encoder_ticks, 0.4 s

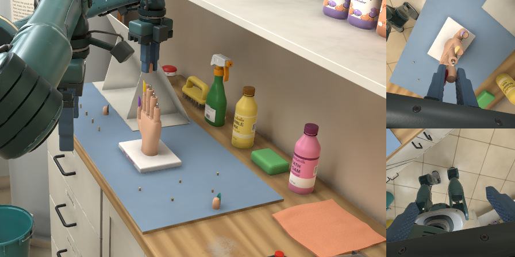R joints 134 45 -88 128 -45 97 -94, 252 -139 348, 0 0 -100, 0 -100 0, 110. L joints 90 72 -66 101 -85 114 -20, 412 397 267, 0 0 -100, 76 65 0, 18. Torso joints 451. Base. Camera 318 -960 735, 14 89 -42, 99 -12 7
3571,2560,1052,3499,1539,3147,978,110,3072,2864,1296,3195,1080,3340,1825,18,451,0,0,2048

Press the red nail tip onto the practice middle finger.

3562,2559,1064,3497,1538,3153,984,110,3092,2863,1259,3181,1074,3323,1589,0,450,0,0,2048
